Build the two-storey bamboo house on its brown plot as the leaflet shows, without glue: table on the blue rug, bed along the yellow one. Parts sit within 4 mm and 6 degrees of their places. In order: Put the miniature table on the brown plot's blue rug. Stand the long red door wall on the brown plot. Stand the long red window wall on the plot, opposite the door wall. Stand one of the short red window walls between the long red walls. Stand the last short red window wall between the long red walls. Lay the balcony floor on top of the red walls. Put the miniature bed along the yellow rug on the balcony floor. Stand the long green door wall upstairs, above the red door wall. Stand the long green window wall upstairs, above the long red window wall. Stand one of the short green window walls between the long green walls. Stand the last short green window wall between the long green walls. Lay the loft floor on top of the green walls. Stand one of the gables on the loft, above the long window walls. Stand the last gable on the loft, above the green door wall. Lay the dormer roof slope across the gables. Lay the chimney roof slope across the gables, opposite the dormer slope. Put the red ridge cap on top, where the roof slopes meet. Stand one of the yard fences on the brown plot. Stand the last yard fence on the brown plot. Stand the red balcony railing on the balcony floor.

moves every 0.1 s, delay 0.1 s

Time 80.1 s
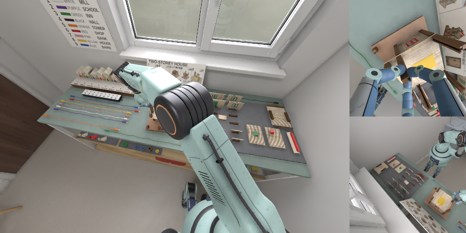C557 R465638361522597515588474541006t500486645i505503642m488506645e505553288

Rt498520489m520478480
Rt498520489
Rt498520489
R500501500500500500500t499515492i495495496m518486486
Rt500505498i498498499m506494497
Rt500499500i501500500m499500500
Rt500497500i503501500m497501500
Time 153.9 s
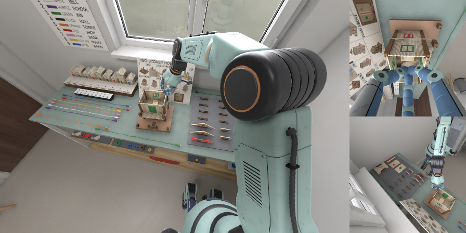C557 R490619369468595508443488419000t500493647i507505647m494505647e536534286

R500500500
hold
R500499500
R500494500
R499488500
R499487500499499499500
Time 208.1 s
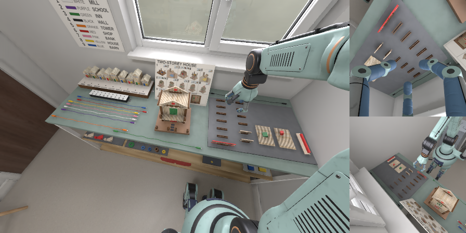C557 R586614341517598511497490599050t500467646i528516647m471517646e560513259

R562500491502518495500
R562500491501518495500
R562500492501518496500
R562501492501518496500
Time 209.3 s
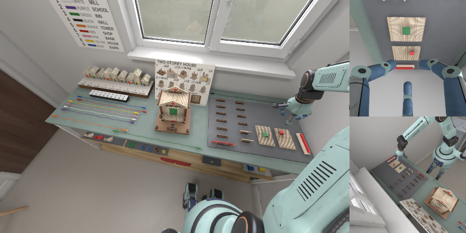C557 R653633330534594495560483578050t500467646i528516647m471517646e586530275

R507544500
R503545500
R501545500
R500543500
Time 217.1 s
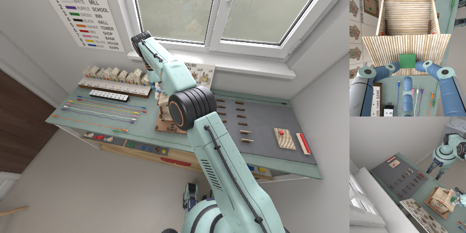C557 R484620372524597496440512421029t500476646i521512647m484509644e510569299

R500508500i496495498
R500506500
Rm499500500
R500501500
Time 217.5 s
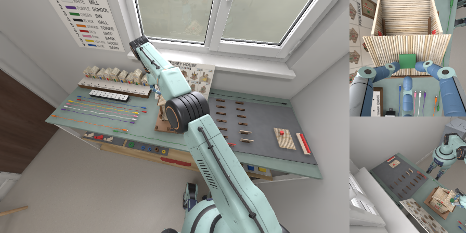C557 R484624372526596496438513422028t500476646i521512647m485509644e509571299

hold
R500500500
Rt500502499i498497499
Rt500499500i499500500
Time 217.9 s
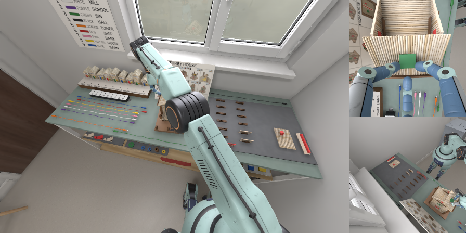C557 R484624372526596496438513422029t500476646i521512647m484509644e509571299

Rt500498500i502501500m498501500
Rt500496500i504502500m496502500
Rt500493500i507503500m492505501
Rt500495500i505503500m492505502
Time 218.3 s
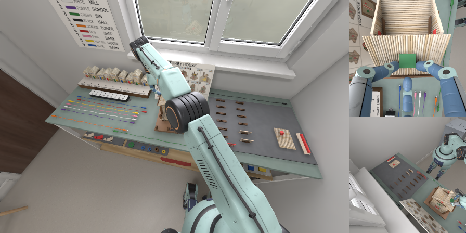C557 R484624372526596496439513422035t500472646i524514647m482510644e509571299

Rm493504502
hold
R498495498m497502501
R495485495
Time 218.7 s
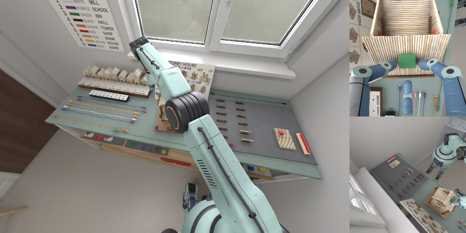C557 R483623372526596496439513422047t500468646i528516647m474515646e509570299

R496479493
R502479493
R515483493500503500500t500501500i498499500m502499500
R531489492500508501500t500505499i493496498m507496498
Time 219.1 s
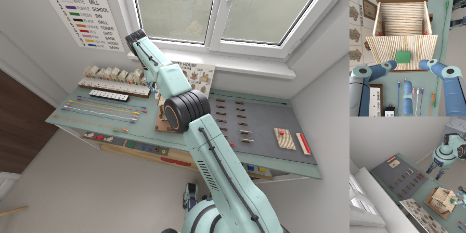C557 R483615369526596496438514423048t500468646i528516647m473516647e512562296

R544493490501516503500t500501500i498499500m502499500
R553496489502527506500t500505499i494496498m506496498
R558497488503533507500t500501500i499499500m501500500
R561498489504533506500t500505499i494496498m506497498
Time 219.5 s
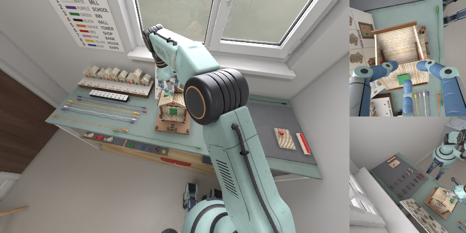C557 R503613364518598491417511445037t500472646i522513646m478513645e529540290

R563499489504531506500t500500501i500500501m500500501
R563499488504530505500t500504499i495497499m505497499
R563499488504530504500t500499501i503502502m496502502
R562499489505530503500i503502501
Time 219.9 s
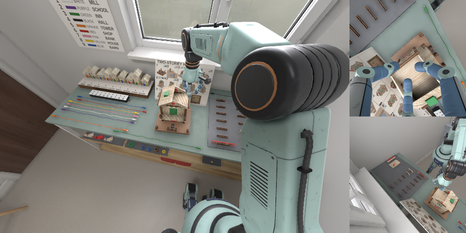C557 R530613359506600492401505490030t500475646i519511645m481511645e546527281

R562500489506529502500
R562500488506529502500
R563499488506530501500
R563499489506530500500
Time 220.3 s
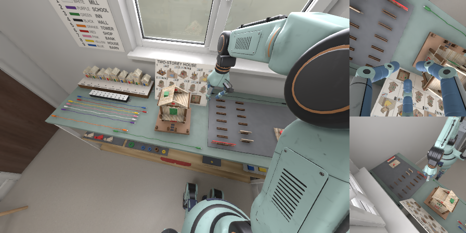C557 R557613354499600500406499534037t500474647i523513647m477514647e557520271

R562500488506529499500
R561500488506529499500
R562500488506529498500
R562500489506529497500
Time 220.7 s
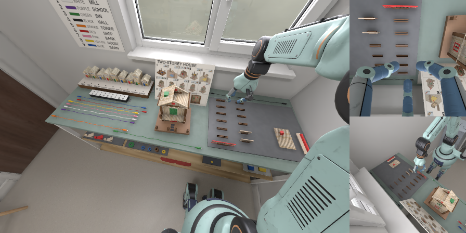C557 R584613349501600510430494571038t500474647i523513647m477514647e564517265

R562500489506530496500
R561500489505530495500
R562500489505530495500
R561501490504529494500
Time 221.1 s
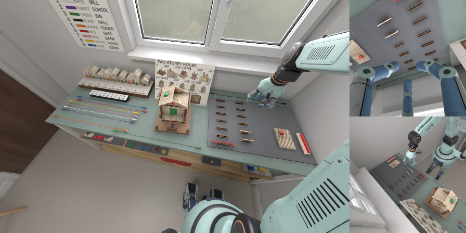C557 R612612344512598515468489594038t500474647i523513647m477514647e570517263

R561501490503530494500
R562501490503530493500
R561503490503530493500
R560506490502532492500
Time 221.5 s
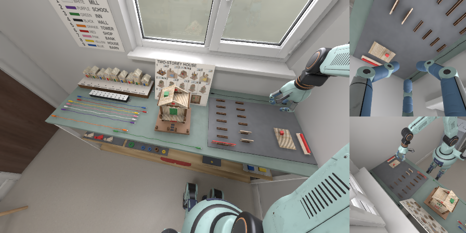C557 R639613339526596512510485598038t500474647i523513647m477514647e578521266

R558513491501534491500
R552522494500533491500
R543530495499527493500
R533536496499515496500
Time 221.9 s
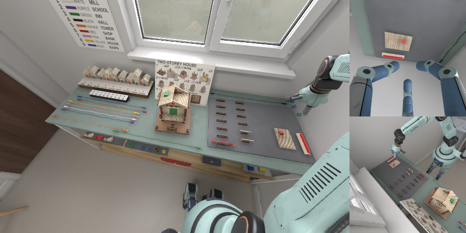C557 R663620335539592497554480582038t500474647i523513647m476514647e589532275

R523540497500504498500
R514542498
R508544499
R504545500
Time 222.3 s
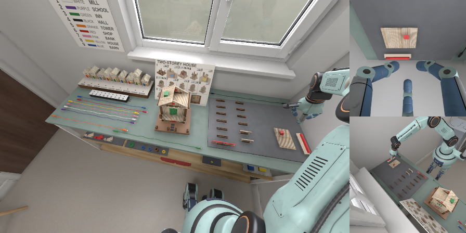C557 R672637333540591494560479577038t500474647i523513647m476514647e596542280

R502546500
R500545500
R499541500
R499534500
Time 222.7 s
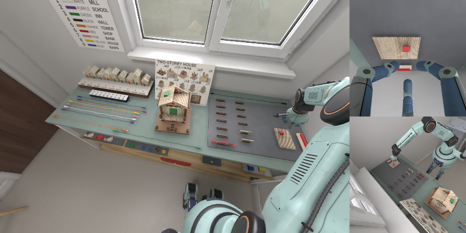C557 R673656333540591494559479578038t500474647i523513647m476514647e600551285

R500523500
R500510500
hold
hold
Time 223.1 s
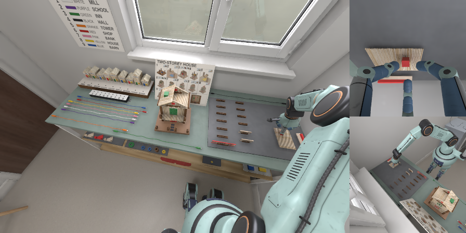C557 R673665333541591494559479578038t500474647i523513647m476514647e601554286

R504508497499500499500
R509517495499501499500
R511520496
R510517497500500499500
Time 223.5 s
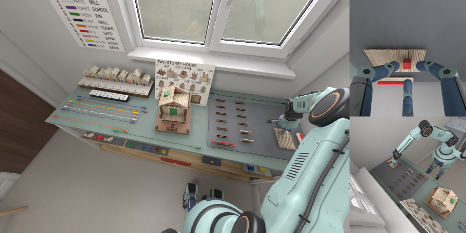C557 R675669332541591493560479577038t500474647i523513647m476514647e604559287

R506510498
hold
hold
Rt500506500i495497500m506497500
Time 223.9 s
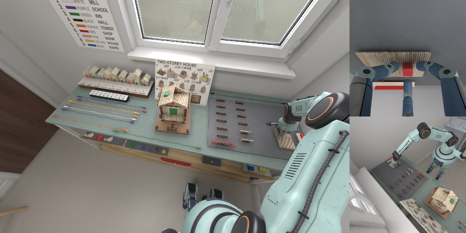C557 R678673331542590493559479578038t500474647i523513647m476514647e605561287

Rt500512500i490494500m511494500
Rt500509500i492495500m508495500
Rt500504498i494497497m506496497
Rt500507497i490494495m509494495
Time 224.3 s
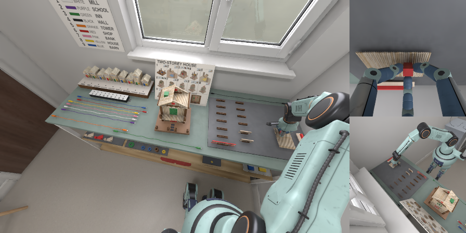C557 R678673331542590493559479578019t500482647i516509647m486508646e605561287

Rt500511495i486492493m513493493
Ri488492494m510495495
Ri489490493m507496496
Rt500506497i494492496m502499499
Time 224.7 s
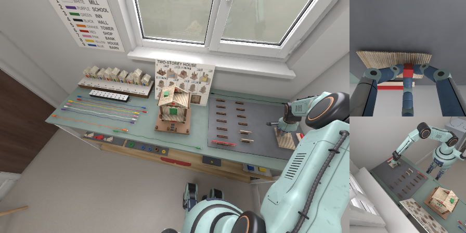C557 R678673331542590493559479578013t500484646i513510646m491505643e605561287

hold
Ri494492496
R500498500
R500489500
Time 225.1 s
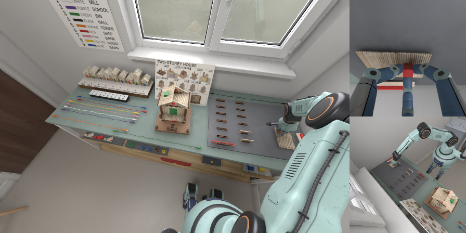C557 R678673331542590493559479578013t500484646i514509646m490505644e605561287

R498478500
R493463502i495491496
R485453504
R473451507500500501500t500508497i494491496m504498498
